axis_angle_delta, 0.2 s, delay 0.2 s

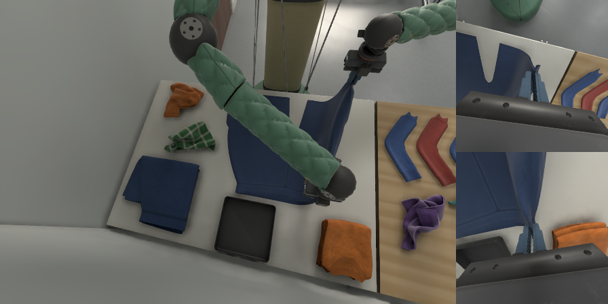R 833 173 102, 0 0 -100, 0 100 0, 7. L 401 251 177, 0 0 -100, 0 100 0, 6. Base. Camera 998 1 881, -32 -19 -93, -21 97 -13

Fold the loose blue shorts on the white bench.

right position: 0.0 -2.8 2.2; rotation: 1.00 -0.03 0.01 2.7
left position: 0.1 -5.2 4.0; rotation: 0.99 0.13 0.01 2.4; gripper: 0.6
base: 0.0 0.0 0.0
